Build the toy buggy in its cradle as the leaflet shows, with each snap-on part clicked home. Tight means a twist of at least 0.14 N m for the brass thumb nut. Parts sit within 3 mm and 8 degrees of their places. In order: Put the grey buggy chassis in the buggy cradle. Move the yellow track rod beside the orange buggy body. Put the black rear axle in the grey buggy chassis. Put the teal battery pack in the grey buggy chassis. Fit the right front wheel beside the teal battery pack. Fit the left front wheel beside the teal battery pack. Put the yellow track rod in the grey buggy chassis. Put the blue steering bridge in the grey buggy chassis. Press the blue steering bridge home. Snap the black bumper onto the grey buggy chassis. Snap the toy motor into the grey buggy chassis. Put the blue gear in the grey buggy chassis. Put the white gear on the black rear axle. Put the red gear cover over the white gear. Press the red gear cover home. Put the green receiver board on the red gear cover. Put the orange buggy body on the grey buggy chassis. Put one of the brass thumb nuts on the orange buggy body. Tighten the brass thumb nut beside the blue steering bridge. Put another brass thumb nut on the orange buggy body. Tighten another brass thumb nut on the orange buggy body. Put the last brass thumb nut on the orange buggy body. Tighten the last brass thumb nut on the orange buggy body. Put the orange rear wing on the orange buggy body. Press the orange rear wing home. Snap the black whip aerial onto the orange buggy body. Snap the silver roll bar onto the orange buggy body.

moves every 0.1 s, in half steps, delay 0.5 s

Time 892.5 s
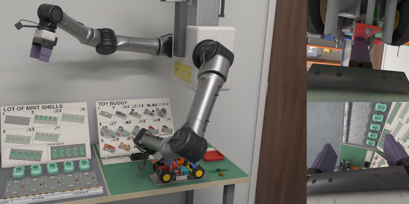C515 R391548573475595481439500580094e447535643 L527667593568571521471500596000e536612516

L503514500
L502506499
L500502500
hold
L500502500
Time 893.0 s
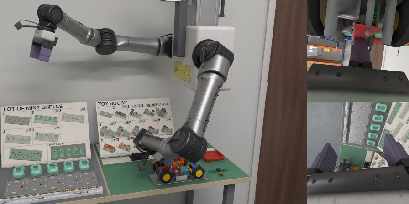C515 R391549573475595481439500580094e447535643 L527667593568570521471500596000e536613516

hold
hold
L500484500
L503466500498502501500
L521452502497520509500
L546452507497542519500
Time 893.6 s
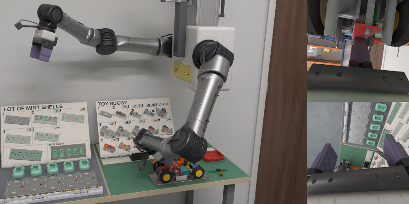C515 R391548573475595481439500580094e447535643 L527667593568571521471500596000e536613516

L572468516498558528500e475502517
L587490520500564532500
L591504522503568532500
L592510524507568531500
L592514526513568530500
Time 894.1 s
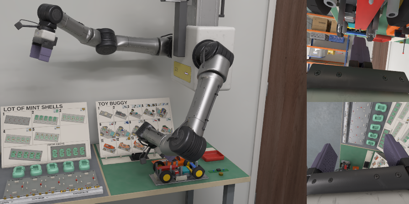C515 R391548573475595481439500580094e447535643 L533657594563578506490500600000e534611515

L592518526517568527500
L590520528519568528500e497532563
L589524530523568526500e496530568
L589528530527568521500e506530564
L585530528526566516500e531532544
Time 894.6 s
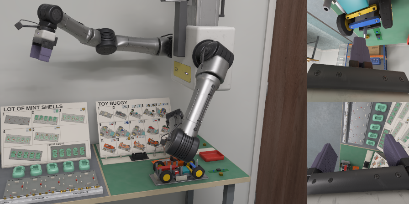C515 R391548573475595481439500580094e447535643 L558659600532593482551499586000e531618526

L566530522522554511500e544524521
L545528515517538507500e538514503
L523522508512522504500e527506493
L511512505506510501500e522504490
L504504502503504500500e519502489
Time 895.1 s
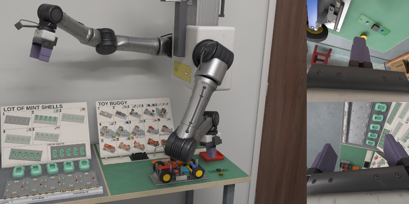C515 R391549573475595481439500580094e447535643 L579666607505599491589500546000e534626542

Le516500489
hold
hold
hold
L500514500500500500523e518500487
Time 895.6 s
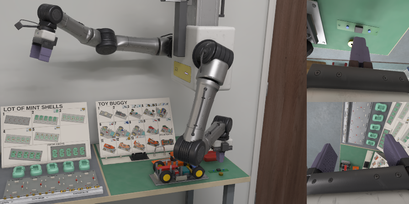C515 R391549573475595481439500580094e447535643 L586670610500600500596500526000e541629541

L500526500e534502479
L502532499e540502477
L500532500500500500500e540500480
L500532500e541498481
L499530498e537498484
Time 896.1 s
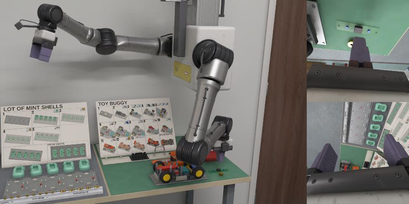C515 R391548573475595481439500580094e447535643 L585671610500600500596500527000e544629540

L499528498e531500488
L500524500e523500491
L500514500e520498493
L500506500e520498493
Le520500493
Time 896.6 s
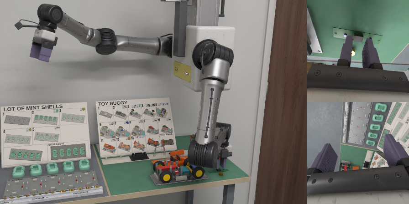C515 R391549573475595481439500580094e447535643 L585680610500600500596500526023e554629535

L500502500e518500495
Le512498496
hold
hold
hold
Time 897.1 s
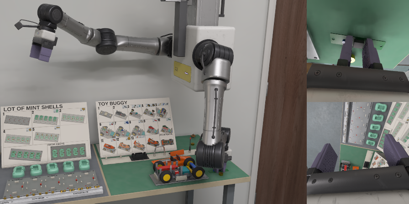C515 R391549573475595481439500580094e447535643 L585683610500600500596500527023e560628533

L500500500500500500485
hold
hold
hold
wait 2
L500486500e509500496
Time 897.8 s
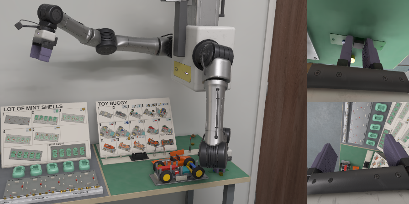C515 R391549573475595481439500580094e447535643 L585683610500600500596500526023e561628532

L500464500e526496489
L493438497e527494486
L478416493e510492486
L455412488500498500500e484492484
L433424481
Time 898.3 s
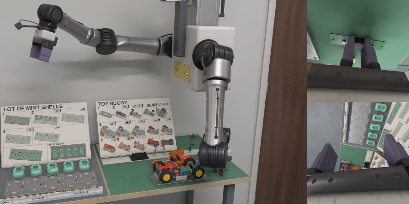C515 R391549573475595481439500580094e447535643 L585682610500600500596500527017e562628532

L416442473
L405460471498498501500
L398476469e440470466
L395490468e438464463
L395500468e442462462
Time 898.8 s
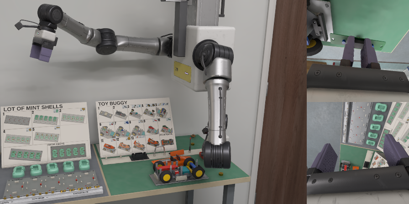C515 R391549573475595481439500580094e447535643 L577663607501600501596499527017e562626527

L396506470500498500500e448460463
L398512469e454460466
L398518469e459460470
L410520472501498502500e467468477
L429518479
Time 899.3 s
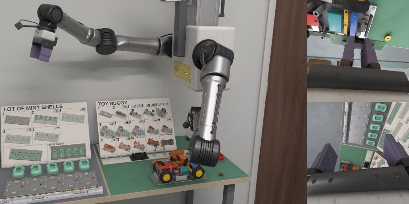C515 R391549573475595481439500580094e447535643 L548657598500600500596500528017e547618518

L454512486
L475506493
L491504497
L497502500
hold
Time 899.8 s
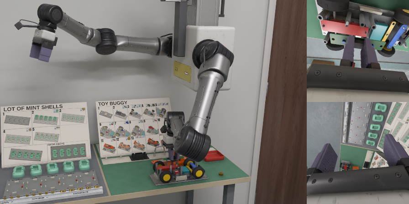C515 R391549573475595481439500580094e447535643 L526661592500600500595500530017e537609511

hold
L500518500
L500534500
L500532500
L500520500
L500514500
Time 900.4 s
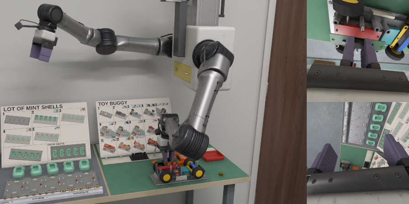C515 R391549573475595481439500580094e447535643 L523662591500600500595500530017e536608510

L500512500
hold
L500502500
hold
hold
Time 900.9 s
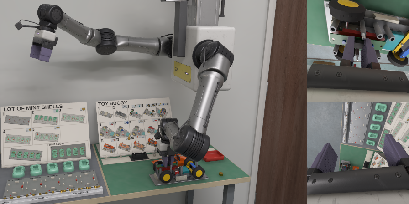C515 R391549573475595481439500580094e447535643 L523668591500600500595500530017e538609511

L500500500500500500510
L500500500500500500505
hold
hold
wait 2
L500494500
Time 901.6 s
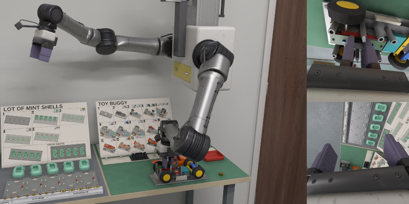C515 R391549573475595481439500580094e447535643 L523670591500600500595500530017e538609511

L500484500
L501468504499508498500
L503456515499522498500
L507460534500542500500
L513480557500562500500
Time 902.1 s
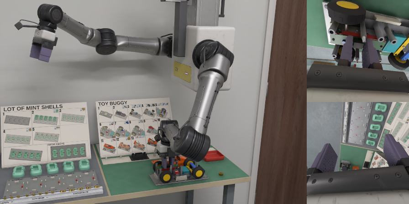C515 R391549573475595481439500580094e447535643 L523669591500600500595500530022e538609511

L516500572500574500500e429512566
L517510576500578500500e426510576
L517516573500576500500e433510579
L519520572500576500500
L519522572500576500500
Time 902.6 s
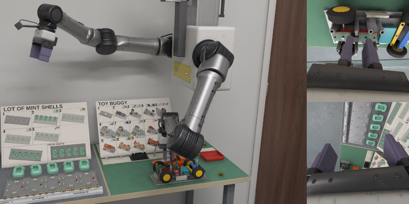C515 R391549573475595481439500580094e447535643 L524661597500600500600500501022e529609516

L516522572502576499500
L513522561502568499500
L510518546500554500500
L509514530500536500500
L504508517500518500500
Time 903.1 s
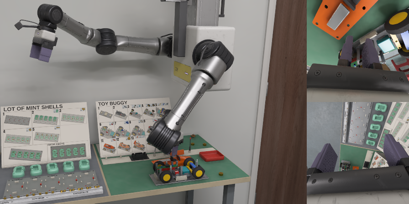C515 R391549573475595481439500580094e447535643 L529665617500600499576500435022e512612538

L502502506500508500500
hold
L500500500
hold
hold
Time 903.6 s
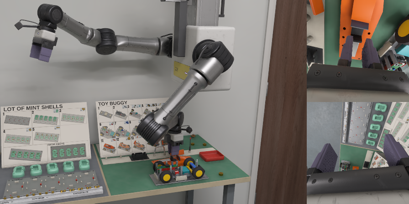C515 R391549573475595481439500580094e447535643 L531670628500600500542500409022e504611552

hold
L500502500500500500540
L500502500500500500540
L500504500500500500540
L500504500500500500540
L500504500500500500540
L500504500500500500540
L500508500500500500540
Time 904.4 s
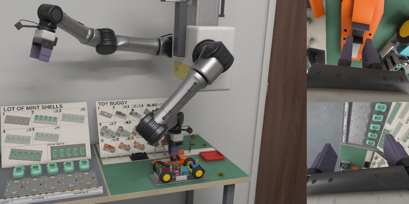C515 R391549573475595481439500580094e447535643 L531670628500600500541500409022e504611553

L500516500500500500532
L500530500
L500540500
L500542500
L500538500
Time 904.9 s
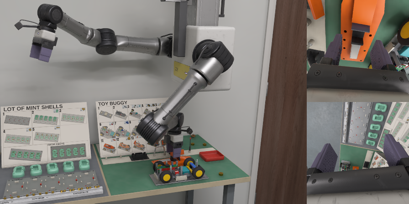C515 R391549573475595481439500580094e447535643 L531672629500600500541500409069e505612553

L500526500
L500514500
hold
hold
hold
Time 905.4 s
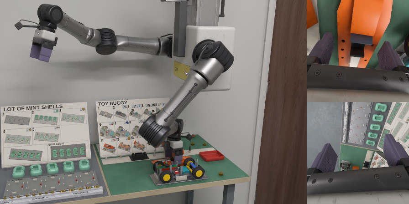C515 R391549573475595481439500580094e447535643 L531681628500600500541500409089e507614553

hold
L500500500500498500475
hold
hold
hold
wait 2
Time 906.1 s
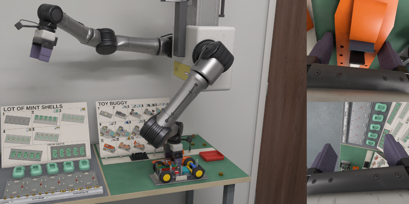C515 R391549573475595481439500580094e447535643 L531683628500600500541500409089e508615553

hold
hold
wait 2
L500496500
L500474497500504500500
L499450491500506500500
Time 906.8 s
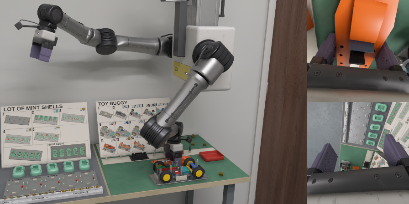C515 R391549573475595481439500580094e447535643 L531683628500600500542500409075e508615553

L498428472499508498500
L498416452499510498500
L500422430500510500500
L500440420500510500500
L500472430500508500500
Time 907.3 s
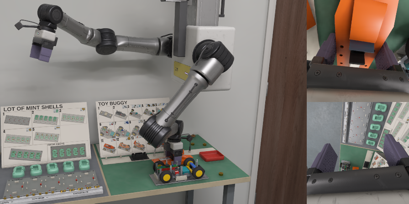C515 R391549573475595481439500580094e447535643 L531678628499600500540500408075e506613552

L499498450499506498500
L501506473499504498500
L501504487
hold
hold
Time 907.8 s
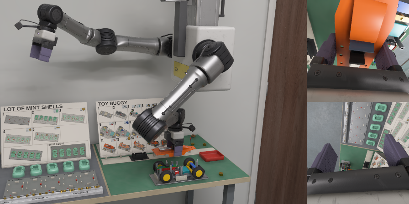C515 R391548573475595481439500580094e447535643 L531661611500600500532500405075e502602536

L499500498
hold
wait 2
L507502475
L516506450e531494447
L521510436e561504426
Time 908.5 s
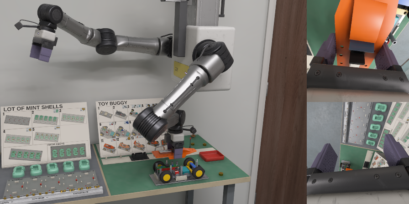C515 R391549573475595481439500580094e447535643 L531662607500600500530500405075e503600532

L520512442e575510426
L512516465e556508454
L504518488
L498516501
L498514501
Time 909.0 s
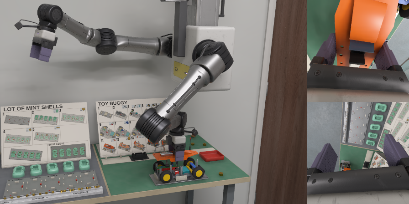C515 R391548573475595481439500580094e447535643 L534663598500600500530500405075e509599522

L502512499
L502512499
L500512500
L498510501
hold
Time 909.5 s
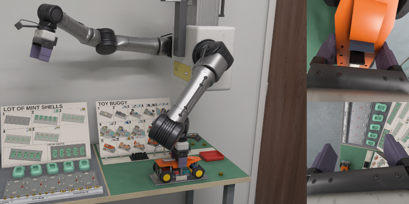C515 R391549573475595481439500580094e447535643 L535668594500600500530500405075e517601517

L500502500
hold
hold
L500502500500500500510
L500502500500500500509
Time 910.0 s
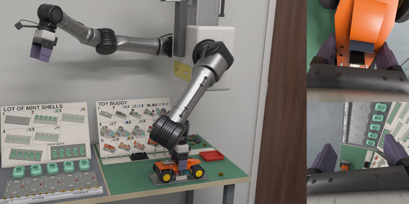C515 R391549573475595481439500580094e447535643 L535670594500600500530500405075e517602517

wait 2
L500494500
L500486500
L500472500
L500456500
L500448500
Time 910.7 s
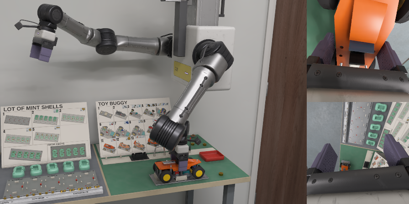C515 R391549573475595481439500580094e447535643 L535670594500600500530500405084e517602517

L500454500
L500466500
L500480500
L500492500
L500498500
